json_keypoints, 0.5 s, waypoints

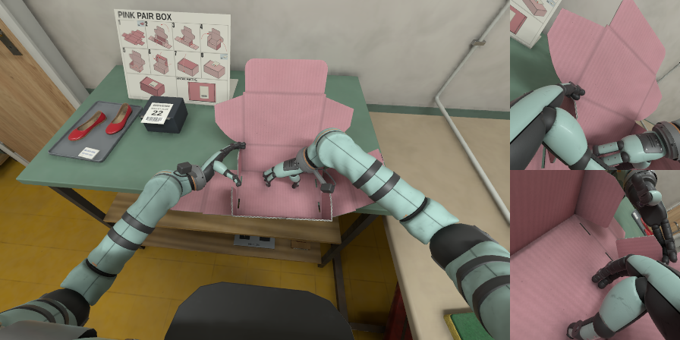R 453 -32 865, 8 0 -100, 4 100 1, 61, tips 12 4 104, 17 77 105, 4 77 105. L 450 70 956, 4 -99 -10, -99 -6 15, 81, tips 13 31 89, 18 -110 90, 5 -112 90. Base. Head 6 50. Camera 108 9 1407, 58 6 -81, 10 -100 -1
{"right": {"points": [443.8, -32.1, 984.3, 451.1, -72.2, 864.4, 454.6, 8.5, 864.8], "thumb": [12.3, 3.9, 104.4], "index": [17.1, 77.2, 105.4], "middle": [3.7, 77.3, 104.9]}, "left": {"points": [444.6, 189.4, 968.4, 400.0, 67.3, 963.7, 499.3, 73.0, 948.9], "thumb": [12.7, 30.8, 89.0], "index": [17.8, -110.2, 90.0], "middle": [5.4, -111.9, 89.9]}, "base": [0.0, 0.0, 0.000], "head": [0.099, 0.866]}

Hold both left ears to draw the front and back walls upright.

{"right": {"points": [443.8, -33.3, 975.9, 450.5, -74.7, 856.2, 454.2, 7.2, 856.2], "thumb": [12.8, 2.6, 104.4], "index": [18.1, 76.9, 105.7], "middle": [3.7, 77.5, 104.9]}, "left": {"points": [408.2, 188.7, 963.8, 363.1, 66.8, 957.6, 462.7, 72.1, 944.9], "thumb": [12.5, 31.1, 89.3], "index": [17.8, -110.4, 89.9], "middle": [3.3, -110.4, 91.2]}, "base": [-0.2, 0.0, 0.000]}
